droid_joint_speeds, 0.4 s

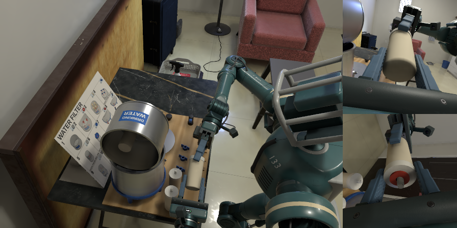R joints 94 50 -88 135 -104 22 -74, 351 35 1028, 20 92 -32, -1 33 94, 49. L joints 49 72 -66 123 6 44 -112, 350 101 1005, 1 -98 20, -100 -1 0, 47. Torso joints 294. Base. Camera 333 682 1836, 12 -72 -69, -98 -20 3

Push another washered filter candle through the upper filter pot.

[0.01, 0.00, 0.00, 0.00, 0.02, 0.01, 0.00, 0.44, 0.00, 0.00, 0.00, 0.00, 0.00, 0.00, 0.00, 0.67, 0.000, 0.000, 0.000, 0.000]
